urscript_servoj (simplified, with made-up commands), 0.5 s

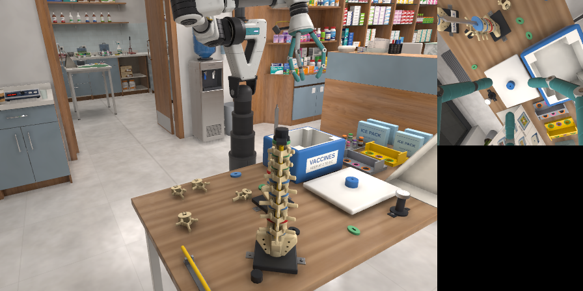R joints 110 49 -93 120 92 -90 -45, 571 -181 407, 25 -2 -97, -41 90 -13, 64, tips 0 -38 200, 33 19 199, -33 19 199. Torso joints 407. Base. Camera 1259 -1007 566, -78 52 -36, 56 83 -3
servoj([1.9149, 0.8547, -1.6293, 2.0867, 1.5977, -1.5694, -0.7806])
rq_move(162)
set_thumb([0.000, -0.038, 0.200])
set_index([0.033, 0.019, 0.199])
set_middle([-0.033, 0.019, 0.199])
set_torso([0.407])
set_base([0.000, 0.000, 0.0000])

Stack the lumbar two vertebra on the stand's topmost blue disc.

servoj([1.8012, 1.1322, -1.6903, 2.2940, 1.4423, -1.4836, -0.8637])
rq_move(168)
set_thumb([0.000, -0.036, 0.200])
set_index([0.031, 0.018, 0.200])
set_middle([-0.031, 0.018, 0.200])
